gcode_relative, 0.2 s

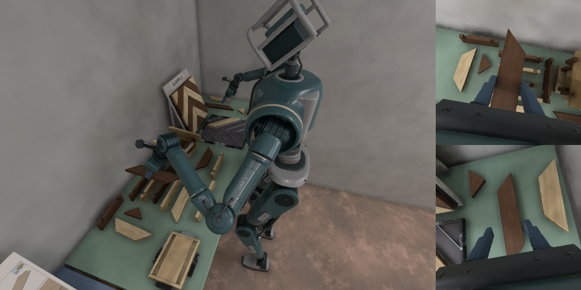R 452 -586 72, 51 5 -86, 6 -100 -2, 60. L 487 316 206, 52 -1 -85, -5 -100 -1, 47. Base. Camera 41 801 837, 24 -73 -64, -95 -31 -2

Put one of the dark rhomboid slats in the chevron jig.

T1 G91 G1 X4.1 Y-4.3 Z-4.3 A0.0 B-0.2 C-1.5 S60.0
T2 G91 G1 X7.6 Y-49.3 Z1.5 A0.3 B0.0 C-3.0 S38.7
